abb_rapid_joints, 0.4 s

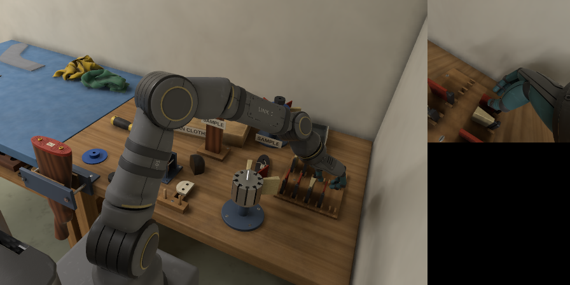R joints -6 25 -42 100 -16 28 82, 494 -299 78, 34 0 -94, -1 -100 -1, 18, tips 13 24 105, 17 54 105, 4 54 105. Torso joints 442. Base. Camera -220 -282 636, 75 32 -58, 44 -90 6
MoveAbsJ [-6.1,25.4,-41.8,99.7,-15.8,28.4,81.6], vmax, fine, tool0;
g_MoveTo 17.8;
Set_thumb [12.8,23.9,104.7];
Set_index [17.5,54.3,105.4];
Set_middle [3.6,54.4,105.3];
Set_torso [441.6];
Set_base [0.0,0.0,0.0];

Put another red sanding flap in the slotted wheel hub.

MoveAbsJ [-5.3,26.0,-41.1,100.1,-15.2,27.0,81.1], vmax, fine, tool0;
g_MoveTo 16.8;
Set_thumb [12.8,25.6,104.7];
Set_index [17.5,52.7,105.4];
Set_middle [3.7,52.9,105.3];
Set_base [-0.1,0.0,0.0];
